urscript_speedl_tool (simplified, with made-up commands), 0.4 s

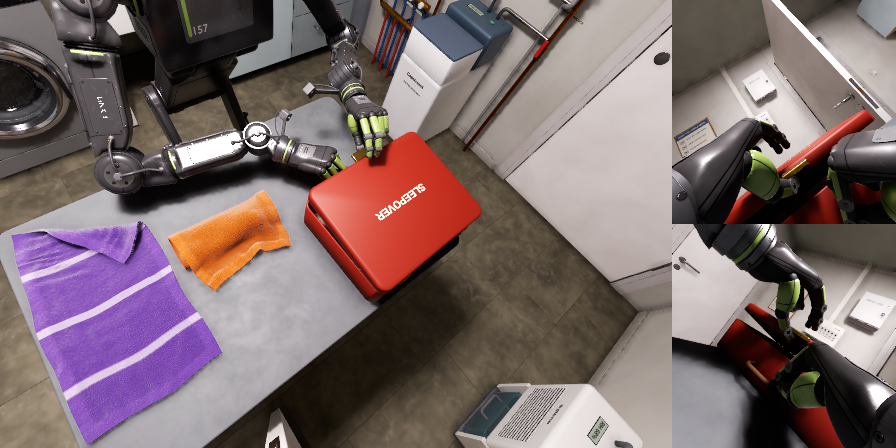R 126 689 487, 69 70 -18, 67 -71 -20, 0, tips 16 49 121, 26 48 125, 6 49 124, -10 42 58, -22 41 52. L 170 590 491, 27 56 -78, -18 83 54, 42, tips 15 -18 124, 23 -75 125, 6 -75 125, -10 -41 66, -21 -39 60. Base. Camera 737, 15 88 45, 99 -16 0

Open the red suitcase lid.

right: speedl(in_tool([0.000, 0.000, 0.000, 0.00, 0.00, 0.00]), a=5)
right: rq_move(255)
right: set_thumb([-0.005, -0.039, 0.021])
right: set_index([0.008, 0.018, 0.009])
right: set_middle([0.003, 0.019, 0.011])
right: set_ring([0.001, -0.003, 0.008])
right: set_little([0.001, -0.003, 0.009])
left: speedl(in_tool([-0.001, -0.038, -0.021, 0.01, -0.02, -0.01]), a=5)
left: rq_move(151)
left: set_thumb([-0.001, 0.004, 0.000])
left: set_index([0.000, 0.000, 0.000])
left: set_middle([0.000, 0.000, 0.000])
left: set_ring([0.000, 0.000, 0.000])
left: set_little([0.000, 0.000, 0.000])
set_base([0.000, 0.000, 0.000])
